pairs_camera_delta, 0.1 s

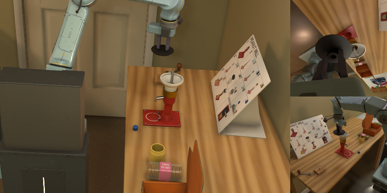R 83 -200 1787, -8 84 53, 94 23 -23, 24. Camera 1064, 7 -84 -53

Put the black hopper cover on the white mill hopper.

position x=+22 y=+20 z=-47 rotation rx=-0.1 ry=+0.1 rz=+0.0 grip=-24
